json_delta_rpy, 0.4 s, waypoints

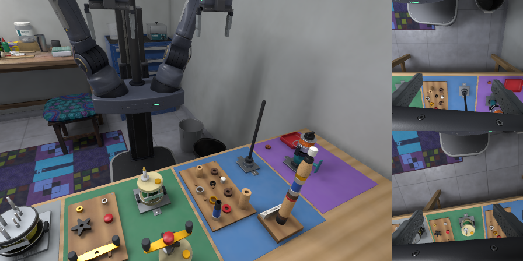R 360 -89 444, 0 0 -100, 0 100 0, 110. L 349 271 445, 1 0 -100, 0 100 0, 110. Base. Camera 1147 -110 583, -77 32 -56, 35 93 6

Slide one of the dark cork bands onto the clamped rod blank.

{"right": {"position": {"x": 7.8, "y": -0.4, "z": -2.5}, "rotation": {"roll": 0.0, "pitch": 0.4, "yaw": 0.0}}, "left": {"position": {"x": 7.8, "y": -0.4, "z": -2.4}, "rotation": {"roll": 0.0, "pitch": 0.5, "yaw": 0.0}}, "base": {"forward": 83.6, "left": -9.1, "turn_left": 0.0}}
